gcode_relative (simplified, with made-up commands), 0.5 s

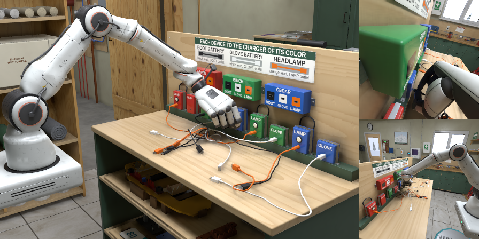R 782 -157 49, 39 -5 -92, -6 -100 3, 0, tips 26 53 156, 26 78 157, 9 64 89, -14 61 79, -31 60 72. Base. Camera -276 -1300 570, 55 78 -30, 81 -58 -2

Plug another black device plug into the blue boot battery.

G91 G1 X2.5 Y-0.6 Z-1.4
M100 (thumb) -0.1 4.5 -4.1
M100 (index) 1.0 -4.6 -3.7
